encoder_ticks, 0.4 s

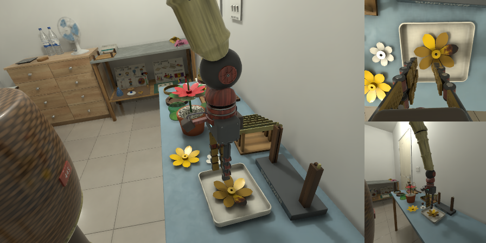R joints 2 37 40 82 0 20 -2, 583 -24 80, 0 0 -100, 0 -100 0, 31. Torso joints 418. Camera 440 -386 489, 12 84 -54, 97 -22 -12
2075,2474,2505,2980,2043,2275,2025,31,418

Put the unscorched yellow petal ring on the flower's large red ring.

1959,2406,2531,3054,2044,2249,2140,31,418
